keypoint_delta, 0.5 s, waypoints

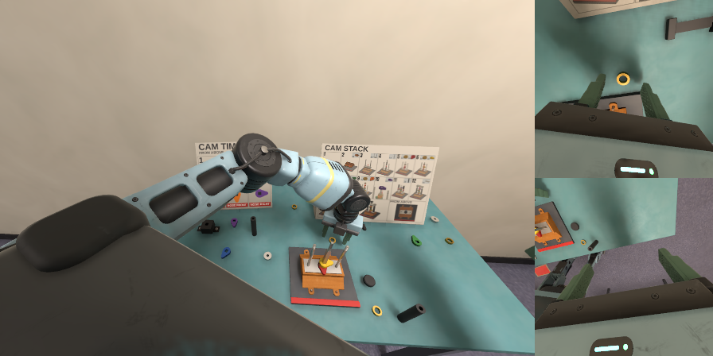R 503 282 138, -1 100 1, 100 1 -5, 109. L 237 567 344, 1 100 0, 91 -1 -42, 59. Base. Camera 598, 0 65 76, 100 0 0

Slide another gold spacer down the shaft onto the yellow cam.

R500500500 L499510502485501506514500493 B500500500
